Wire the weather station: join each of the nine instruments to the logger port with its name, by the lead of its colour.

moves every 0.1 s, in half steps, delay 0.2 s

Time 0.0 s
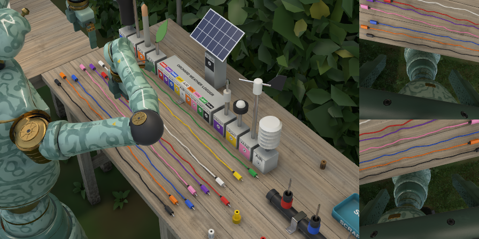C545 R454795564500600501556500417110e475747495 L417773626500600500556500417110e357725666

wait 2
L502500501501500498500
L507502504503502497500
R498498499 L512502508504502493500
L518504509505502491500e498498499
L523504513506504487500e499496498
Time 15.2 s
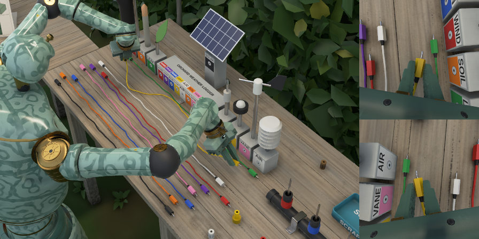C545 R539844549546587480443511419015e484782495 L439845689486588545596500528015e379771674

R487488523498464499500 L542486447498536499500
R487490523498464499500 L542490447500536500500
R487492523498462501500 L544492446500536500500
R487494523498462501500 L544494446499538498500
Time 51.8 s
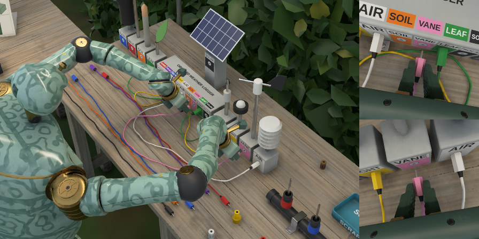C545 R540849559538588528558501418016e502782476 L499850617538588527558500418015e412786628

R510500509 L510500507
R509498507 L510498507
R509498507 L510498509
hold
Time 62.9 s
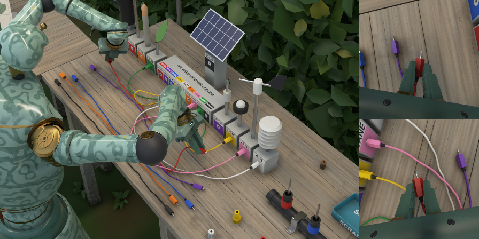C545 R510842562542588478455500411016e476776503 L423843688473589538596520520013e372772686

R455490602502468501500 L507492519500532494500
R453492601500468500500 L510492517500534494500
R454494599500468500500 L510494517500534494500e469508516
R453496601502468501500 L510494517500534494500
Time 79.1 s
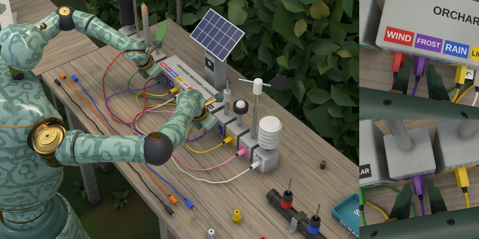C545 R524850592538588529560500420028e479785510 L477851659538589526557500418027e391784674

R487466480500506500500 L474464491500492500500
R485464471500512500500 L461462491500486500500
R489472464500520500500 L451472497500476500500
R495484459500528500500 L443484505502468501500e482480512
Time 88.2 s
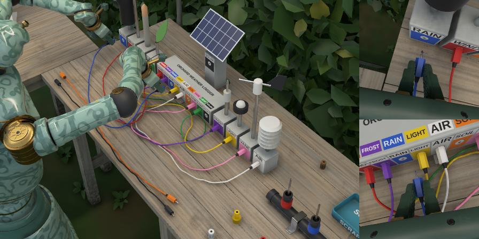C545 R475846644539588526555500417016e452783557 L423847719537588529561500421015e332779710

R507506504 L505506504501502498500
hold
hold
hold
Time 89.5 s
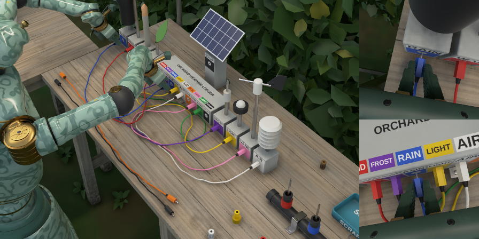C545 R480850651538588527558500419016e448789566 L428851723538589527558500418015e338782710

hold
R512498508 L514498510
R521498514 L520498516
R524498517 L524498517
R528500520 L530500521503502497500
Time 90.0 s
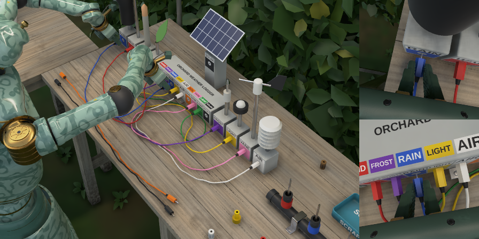C545 R481850651538589527558500419016e448789566 L429851724537589527558500418015e339782709

R528500520 L528500520
R519498514 L519498514
R509498507 L509498507
R497500497 L499498498
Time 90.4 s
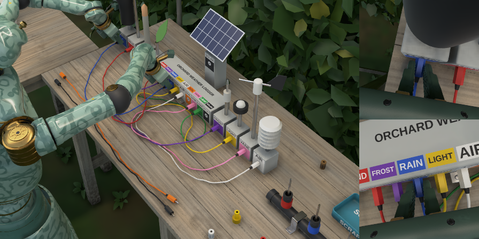C545 R482850652537589526558500418016e446791569 L430851725536590526558501418015e342783709

R495498496 L497498497
L497498497
R497498497
L499498498501500498500
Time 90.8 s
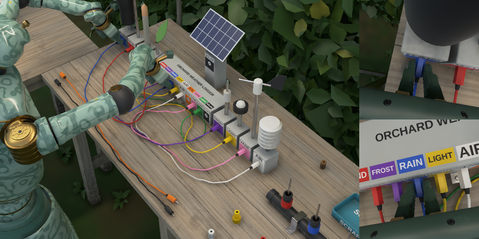C545 R482851652538588527558500419016e448789567 L430851725538589527557501418015e339782710

hold
hold
R497498497500500500512 L497498497500500500512
hold
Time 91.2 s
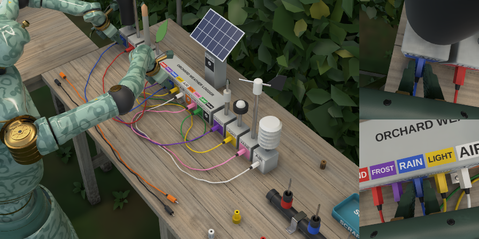C545 R482851652539588528558500419016e448790567 L430851725538588528558501418015e339783710

hold
hold
R498498499 L500496500
R493488496 L495486496
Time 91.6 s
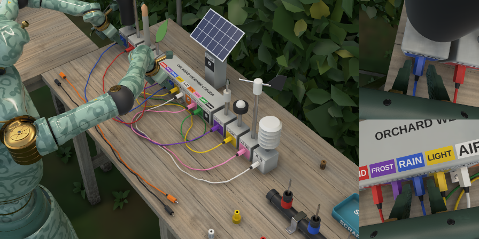C545 R482850652539588528558500419028e448790566 L430851725538588528558501418027e339783709

R489474489 L488476490
R487464472500504500500 L478466481500494500500
R486464455500510500500 L472464475500488500500
R492472433500518500500 L467472470500478500500
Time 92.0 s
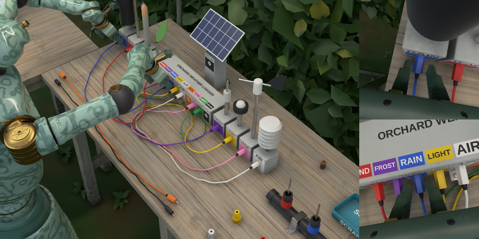C545 R481848651539588528558500419028e449787565 L429848724538588528558500418027e337781710

R498484416499526502500 L464484465500470500500
R501492405499530502500 L465490463500466500500
R503496401500530500500e518482428 L463494463500464500500
R503496401500530500500e515488431 L463496463499464502500
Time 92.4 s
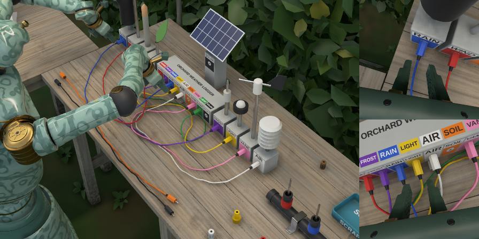C545 R479842638542588523548500412028e452780554 L422842718534588533570500428027e333778710

R503496399498532501500 L463498461499464502500
R503498399498532501500 L461498460499464502500
R503498399500532500500 L461498462500464500500
R503498399500532500500 L463498461500464500500
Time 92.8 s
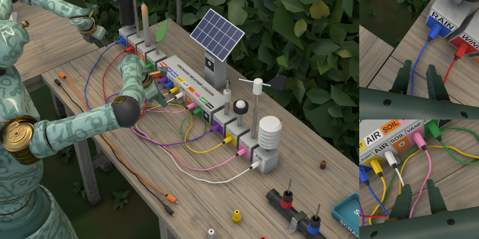C545 R480841616546588513527500404028e455777539 L414842710524588541586500450027e334775709

R503498399498532501500 L463498461499464502500
R503500401498530501500 L461498460499466502500
R503500401500530500500 L461498460500466500500
R501500401500532500500 L461498460500464500500
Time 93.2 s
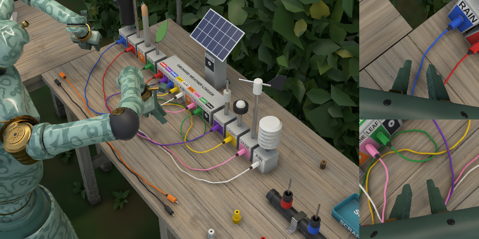C545 R480841595547588502504501400028e455774523 L405841701512588546597500475027e337772708

R501500401498532499500 L461500460498462501500
R503500401498532501500 L461502460498464501500
R501500401498532501500 L462500458500464500500
R501500401498532499500 L462500458500464500500
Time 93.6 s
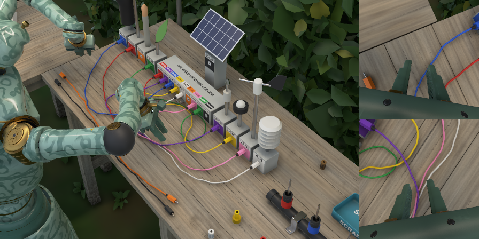C545 R480841573547588492481501402028e453774508 L397841693499588548600500502027e341771706

R501500399500532500500 L462500458499464502500
R501502401500530500500 L462500458499464502500
R500502402498530499500 L462502458499464502500
R501502407498530499500 L463502461500466500500
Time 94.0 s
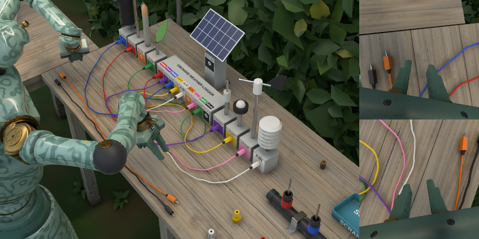C545 R481841552543588481458501409028e447776492 L389841684486588546596500529027e345771705

R499502413498528499500 L466502464500468500500
R500502432498522501500 L475500472498476499500
R500500454499514502500 L483500481498484499500
R500498479500508500500 L490502491499492502500
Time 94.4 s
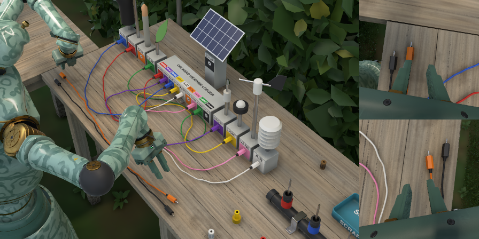C545 R481842532538588472440501420028e439780479 L381842675475588541585500553027e348773705

hold
R501500498498500499500
hold
R501502498 L498500501
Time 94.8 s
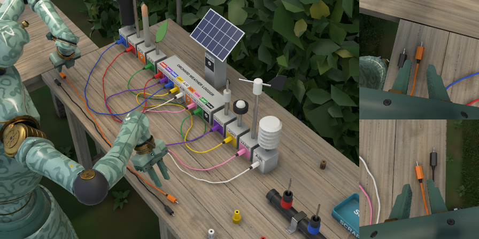C545 R481842526536588470435501424028e437782475 L378842673472588538581500559027e349774705

R505512495 L496512507
R511526491 L492528514501500498500
R516542486500502500500 L486544519
R519552483 L483552522499500498500
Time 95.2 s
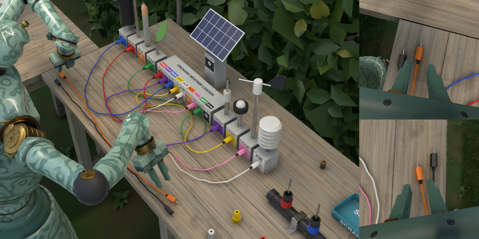C545 R481843525536588469435500424028e437783475 L378843673472588538581500559027e348775705

R519548483 L484548520
R514538485e501522498 L487538517
R509524490e501518498 L491524510e493514502
R505512495e500510500 L494512507e496502501
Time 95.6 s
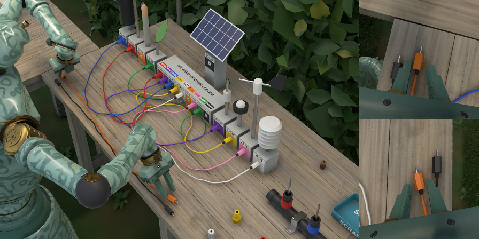C545 R486854522535588469434500425028e438786475 L375854678473588538581500559027e344781708

R501504498 L495504503
L498502499
hold
R500498500500500500473 L500500500500500500473
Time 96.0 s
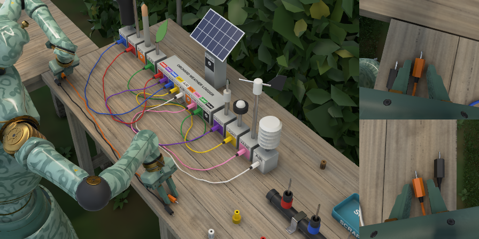C545 R487857521535588469434500425028e438789475 L374857680473588538581500559027e343782709

hold
hold
hold
hold
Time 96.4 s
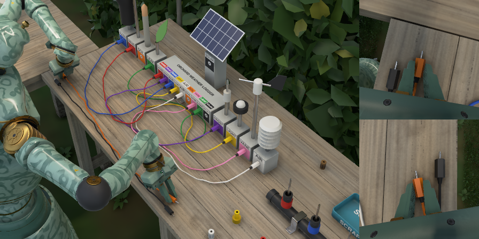C545 R487857521535588469434500425016e438789475 L374858680473589538581500559015e343782709

hold
R500490500 L500490500
R501478504500498500500 L501478504500502500500
R503470519500492500500 L506468516500510500500
R506466537500486500500 L510466532500518500500
R514468556500478500500 L518470548502526501500
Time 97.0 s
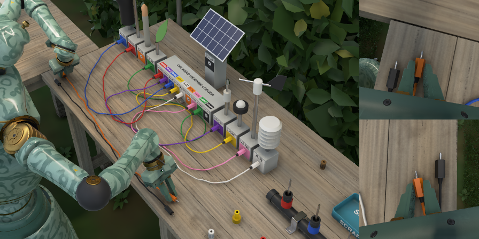C545 R487855521536588469435500424016e437788475 L374855680473589538581500558015e342781709

R518474569500472500500 L525474561502532501500
R518478578500468500500 L525476567500536500500
R517478580500468500500 L526478570501538498500
R518478578500468500500 L527478568502538499500
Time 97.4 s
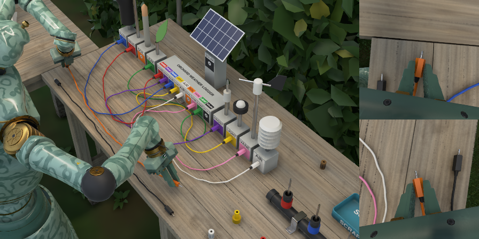C545 R490849532540588475447500415016e442784481 L378849690480588542590500543015e335776709

R520478578500470500500 L527478566502538501500
R517480580502470501500 L528478564500538500500
R515480579502468499500 L530480558501538498500
R511480580501468498500 L539482540501538498500
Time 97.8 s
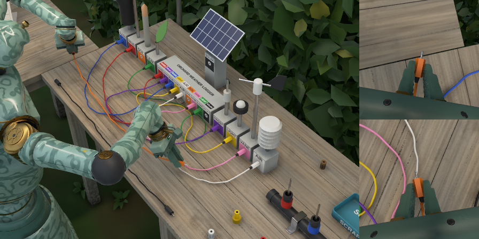C545 R494844550544588484469499405016e448780491 L384844705493588546599500515015e326774709

R506482583500468500500 L553482517502538499500
R497490584502468501500 L567488492502538501500
R492494587502468501500 L576492473500536500500
R490496589500468500500 L580494464498536499500
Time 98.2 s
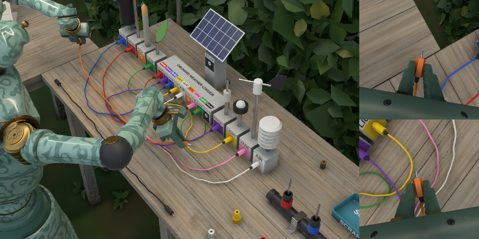C545 R497840568547588495492499400016e452778502 L393840714507588546599500486015e323774709

R488500588500470500500 L579498462499538498500
R488504588502470499500 L580504460501538498500
R488506588502468499500 L580506458501538498500
R488508588500468500500 L582508458499538498500
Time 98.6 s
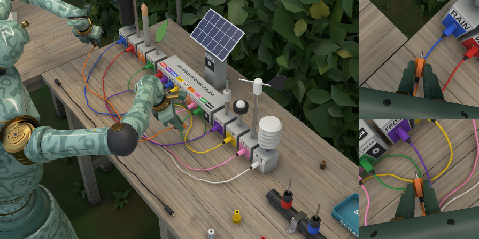C545 R495840587546588506516499401016e455777514 L410839707519589543591500460015e334772708

R488512588500468500500 L582512460498538499500
R488516588502468501500 L579516462500538500500
R489520586502470501500 L577518461501536498500
R496524574501476498500 L569524469499530498500
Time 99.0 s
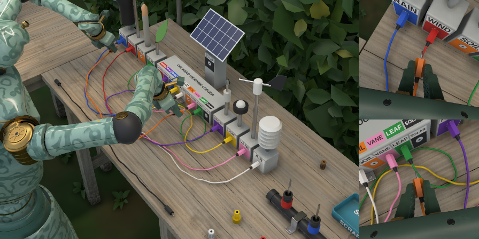C545 R493842607544588517539499408016e457779527 L428842698530589535576500435015e347773705

R502526559501482498500 L555526482499522498500
R504522537502488501500 L538522492500512500500
R506514516 L519516499500506500500
R505506504 L506508502
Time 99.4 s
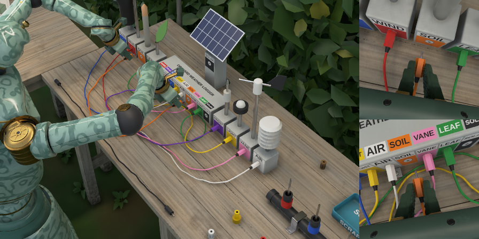C545 R492847623539588525555499417016e457784540 L443847692537589528560500420015e358777702

L500502500
hold
hold
R508502502501498498500 L503504503
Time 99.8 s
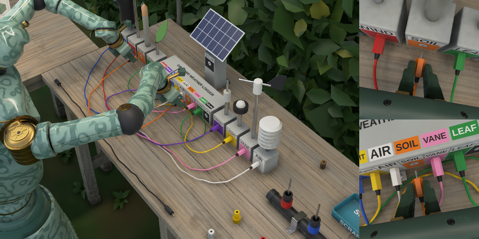C545 R493849626539588527557500418016e457786542 L446849692538589527557500418015e360779701

R512506508 L509508507
R512504508501498498500 L510506509
R510500507 L510502507
R510496507 L510498507
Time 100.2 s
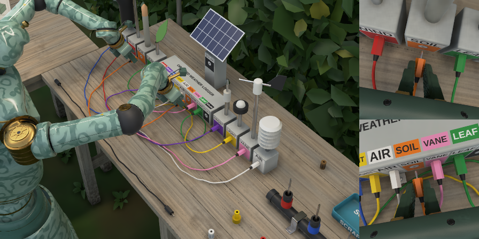C545 R495850627539588527558500418016e457787543 L447850693538589527558500418015e361780701

R510498507 L509498507
R509500505 L507498506
L503498503
hold
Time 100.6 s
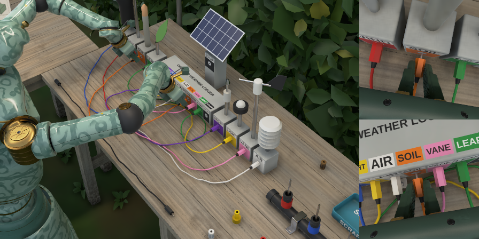C545 R497850628539588528558500419016e456788545 L449851694538589526558500418015e362781700

hold
R511498505 L509498507
R518498511 L517498513501500498500
R523498515 L522498517
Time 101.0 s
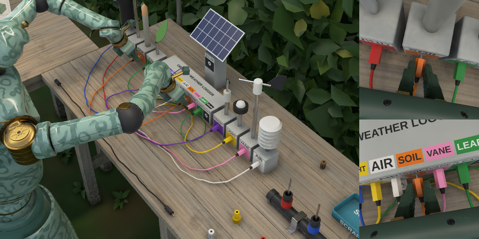C545 R497850629539588528558500419016e456788545 L450851695538589526558500418015e362781700

R526500518 L524498517
R521500514 L520498516
R520500512 L519498514
R509500505 L509498505
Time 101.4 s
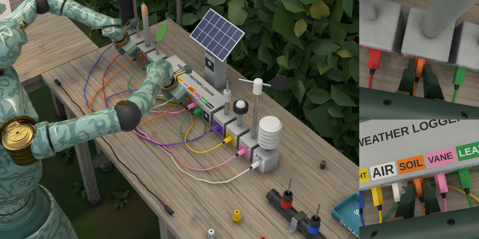C545 R499850630538589526558500419016e455789548 L451851696537590526557500418015e364782699

R499500496 L497498497
R495500495 L495498496
hold
hold
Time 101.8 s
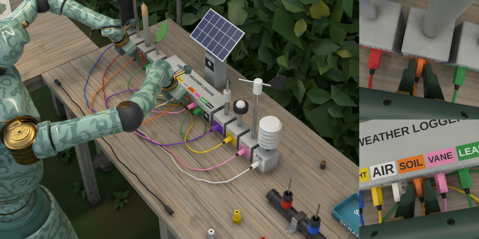C545 R499850630539588528558500419016e456788547 L451851696538589526557500418015e363781700

R499498498500500500512 L497498497500500500512
hold
hold
hold
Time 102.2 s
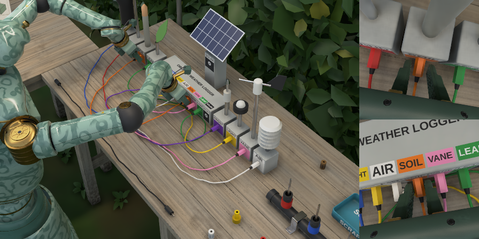C545 R499850629539588528558500419028e456788546 L451851695538589526557499418027e363781700

R498498499 L498496499
R493488496 L495488496
R489476489500502500500 L488476492
R484466475500506500500 L477466485502494501500
R481462457500512500500 L466462480502488501500
